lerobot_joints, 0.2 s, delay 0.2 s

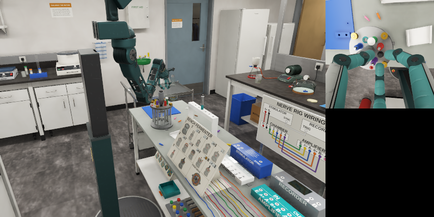R joints -38 23 118 10 -90 161, 454 301 348, 24 10 -97, -50 -84 -21, 22, tips 0 -19 152, 17 10 152, -16 9 153. Torso joints 836. Base. Camera -226 -1268 875, 35 85 -38, 92 -39 -2
{"j1.pos": -37.8, "j2.pos": 23.5, "j3.pos": 118.5, "j4.pos": 9.9, "j5.pos": -89.7, "j6.pos": 161.2, "grip.pos": 15, "thumb_x.pos": 0.0, "thumb_y.pos": -19.3, "thumb_z.pos": 152.2, "index_x.pos": 16.7, "index_y.pos": 9.7, "index_z.pos": 152.4, "middle_x.pos": -16.1, "middle_y.pos": 9.3, "middle_z.pos": 152.5, "t1.pos": 836.3, "forward.pos": 0.0, "left.pos": 0.0, "turn_left.pos": 0.0}

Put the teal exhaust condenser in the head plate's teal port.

{"j1.pos": -24.8, "j2.pos": 29.7, "j3.pos": 110.2, "j4.pos": 19.3, "j5.pos": -88.8, "j6.pos": 152.8, "grip.pos": 15, "thumb_x.pos": 0.0, "thumb_y.pos": -19.4, "thumb_z.pos": 152.2, "index_x.pos": 17.2, "index_y.pos": 9.3, "index_z.pos": 152.3, "middle_x.pos": -15.9, "middle_y.pos": 8.8, "middle_z.pos": 152.2, "t1.pos": 836.3, "forward.pos": 0.0, "left.pos": 0.0, "turn_left.pos": 0.0}
